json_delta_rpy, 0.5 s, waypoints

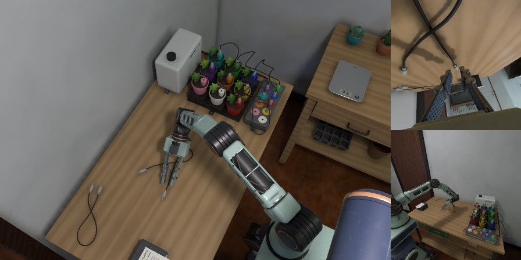R 544 -62 50, -10 75 -65, -99 -13 1, 24. Base. Camera 179 416 1511, 22 -44 -87, -89 -46 0

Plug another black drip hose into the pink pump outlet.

{"arm": {"position": {"x": -3.0, "y": 39.3, "z": -28.9}, "rotation": {"roll": 1.0, "pitch": 0.0, "yaw": -0.1}}}
